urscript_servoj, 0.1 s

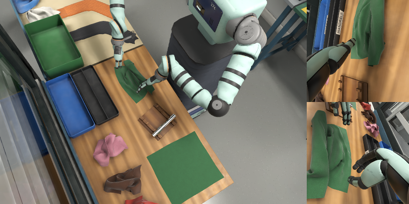R joints 83 50 -104 97 75 -23 29, 487 -94 868, -1 -1 -100, 56 83 -1, 19, tips 13 25 104, 18 55 105, 4 57 105. L joints 54 45 -71 118 66 -103 84, 397 125 860, -12 34 -93, -87 41 26, 25, tips 47 -87 63, 23 -120 81, 4 -128 86. Torso joints 292. Base. Camera 751 552 1938, -27 -31 -91, -87 49 8
servoj([1.4553, 0.8781, -1.8234, 1.7017, 1.3013, -0.4033, 0.5036]) # right
rq_move(196) # right
set_thumb([0.013, 0.025, 0.104]) # right
set_index([0.018, 0.055, 0.105]) # right
set_middle([0.004, 0.057, 0.105]) # right
servoj([0.9355, 0.7773, -1.2317, 2.0615, 1.1583, -1.8052, 1.4634]) # left
rq_move(177) # left
set_thumb([0.047, -0.087, 0.063]) # left
set_index([0.023, -0.120, 0.081]) # left
set_middle([0.004, -0.128, 0.086]) # left
set_torso([0.292])
set_base([0.000, 0.000, 0.0000])

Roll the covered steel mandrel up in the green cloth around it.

servoj([1.4999, 0.7967, -1.8953, 1.6067, 1.5287, -0.3107, 0.2177]) # right
rq_move(218) # right
set_thumb([0.013, 0.031, 0.103]) # right
set_index([0.018, 0.050, 0.104]) # right
set_middle([0.004, 0.054, 0.105]) # right
servoj([0.9395, 0.7562, -1.2493, 2.0310, 1.1289, -1.8169, 1.4545]) # left
set_thumb([0.046, -0.087, 0.063]) # left
set_middle([0.004, -0.129, 0.086]) # left
